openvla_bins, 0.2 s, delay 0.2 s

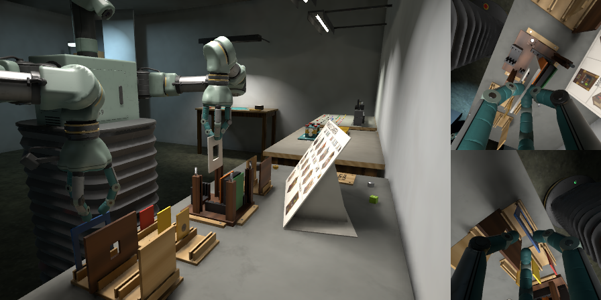R -273 122 580, 0 98 22, -7 -22 97, 26, tips 0 -21 147, 18 11 146, -18 10 146. L -27 -44 868, -4 97 23, 83 -10 55, 0, tips 0 7 146, 9 -5 147, -5 -2 146. Base. Camera 387, 1 -98 -22

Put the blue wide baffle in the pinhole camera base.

128 138 131 128 128 128 46 128 128 128 128 128 128 128 128 128 128 141 130 127 130 131 39 128 128 128 128 128 128 128 128 128 128 128 128
